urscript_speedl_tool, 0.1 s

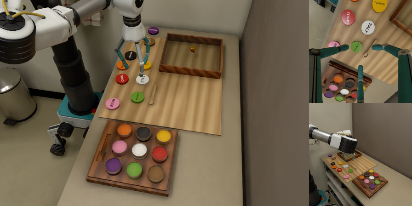R -71 708 759, 3 100 -1, 98 -3 -17, 70, tips 0 -42 199, 35 21 199, -36 21 199. Base. Camera 870, 0 78 63, 100 1 0

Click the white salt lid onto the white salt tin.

speedl(in_tool([0.141, -0.008, 0.182, 0.05, -0.03, 0.11]), a=5)
rq_move(153)
set_thumb([0.000, 0.000, 0.000])
set_index([0.000, 0.000, 0.000])
set_middle([0.000, 0.000, 0.000])
set_base([0.000, 0.000, 0.00])
